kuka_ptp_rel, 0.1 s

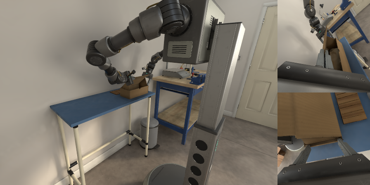R joints 80 33 -127 61 -26 35 45, 603 -279 91, 1 51 -86, 100 -2 0, 90. L joints 67 24 -123 89 30 7 6, 532 -36 193, 28 -94 -17, -49 1 -87, 2. Torso joints 923. Base. Camera -235 777 431, 62 -72 -31, -75 -66 3

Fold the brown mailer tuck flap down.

R: GRIP(90.1)
L: PTP_REL {A1 -1.55, A2 -0.37, A3 -0.32, A4 -1.31, A5 2.06, A6 1.18, A7 -4.28}
L: GRIP(0.0)
